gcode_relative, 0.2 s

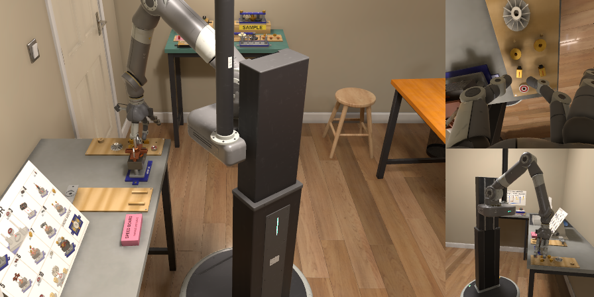R 511 191 887, 0 0 -100, 64 -77 0, 29, tips 0 -28 176, 30 123 159, 0 24 178, -30 125 157. Base. Camera -1010 834 1863, 69 -49 -54, -58 -82 -1

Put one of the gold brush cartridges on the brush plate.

G91 G1 X0.0 Y0.0 Z0.0 A0.0 B0.0 C0.0 S30.1
M100 (index) 0.0 1.4 -0.5
